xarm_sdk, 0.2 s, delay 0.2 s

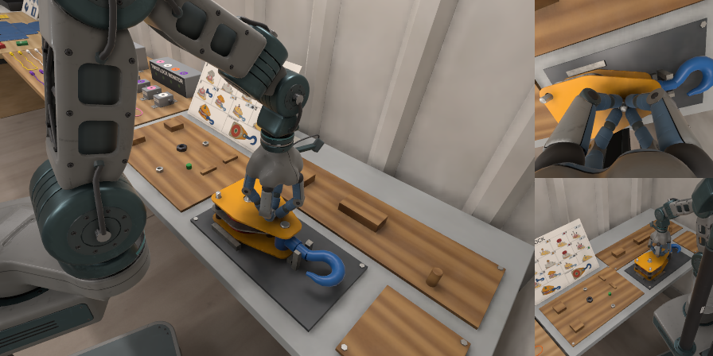R 496 -39 91, 1 0 -100, -68 -74 -1, 15, tips 0 -17 155, 17 0 156, 0 17 156, -17 0 156. Base. Camera 252 -461 540, 38 70 -60, 90 -44 5
arm.set_servo_cartesian([496.0, -38.9, 91.4, -179.7, -0.2, -42.5])
arm.set_gripper_position(77)
arm.move_thumb(0.0, -16.5, 155.5)
arm.move_index(16.8, 0.0, 156.2)
arm.move_middle(0.0, 17.0, 156.2)
arm.move_ring(-17.3, 0.0, 156.2)
base.move(0.0, 0.0, 0.0)

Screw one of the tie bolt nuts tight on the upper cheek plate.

arm.set_servo_cartesian([495.8, -39.6, 93.1, -180.0, 0.0, -35.6])
arm.set_gripper_position(124)
arm.move_thumb(0.0, -21.3, 155.4)
arm.move_index(21.9, 0.0, 156.4)
arm.move_middle(0.0, 22.0, 156.3)
arm.move_ring(-22.5, 0.0, 156.5)
